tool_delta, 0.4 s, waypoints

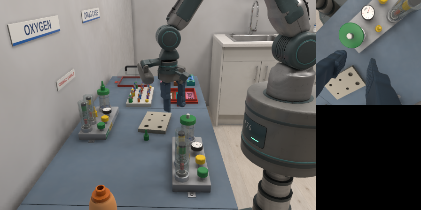R 31 376 848, 1 100 0, -85 0 -52, 46. Base. Camera 549, -1 40 92, 100 2 0

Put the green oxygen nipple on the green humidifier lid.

R419542532501499512491 B500500500
